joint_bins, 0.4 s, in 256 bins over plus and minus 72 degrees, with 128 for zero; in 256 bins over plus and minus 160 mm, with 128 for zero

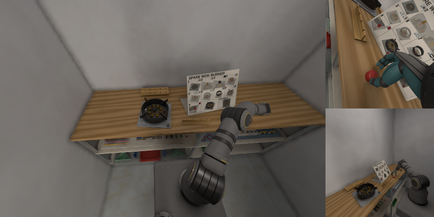R joints 35 65 -38 60 -107 -81 61, 441 -358 40, 0 0 -100, 80 60 0, 39, tips 13 14 105, 20 65 105, 5 66 105. Torso joints 525. Base. Camera 17 152 694, 65 -5 -76, -7 -100 0

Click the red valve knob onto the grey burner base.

129 131 129 125 129 128 128 132 128 128 128 128 128 128 128 128 128 128 128 128 128
